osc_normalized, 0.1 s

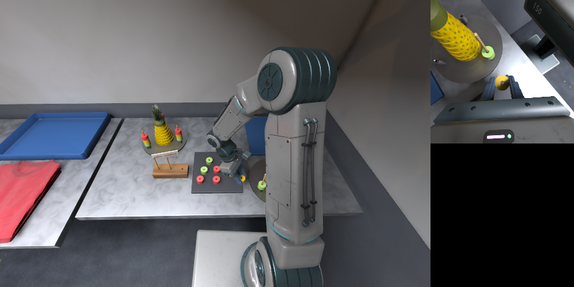R 374 58 85, -23 -44 -87, -88 48 -1, 29. Base. Camera 2 153 715, 67 3 -75, 4 -100 0

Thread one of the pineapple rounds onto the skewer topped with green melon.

[-0.008, -0.085, 0.110, 0.003, 0.004, 0.034, 0.58, 0.000, 0.000, 0.000]
